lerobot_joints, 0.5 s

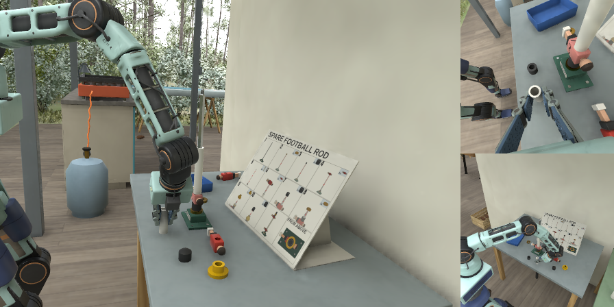R joints 35 76 -7 71 40 66 -154, 483 -199 46, 2 61 -80, 100 -3 0, 23. Torso joints 408. Base. Camera 312 -1082 453, 36 90 -23, 93 -35 7
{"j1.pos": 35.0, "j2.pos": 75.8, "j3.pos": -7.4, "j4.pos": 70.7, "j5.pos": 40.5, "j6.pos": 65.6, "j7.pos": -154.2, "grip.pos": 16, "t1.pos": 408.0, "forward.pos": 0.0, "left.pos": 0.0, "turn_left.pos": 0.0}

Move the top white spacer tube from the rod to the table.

{"j1.pos": 34.9, "j2.pos": 75.8, "j3.pos": -7.5, "j4.pos": 70.9, "j5.pos": 40.4, "j6.pos": 65.1, "j7.pos": -154.1, "grip.pos": 40, "t1.pos": 407.7, "forward.pos": 0.2, "left.pos": 0.2, "turn_left.pos": 0.0}
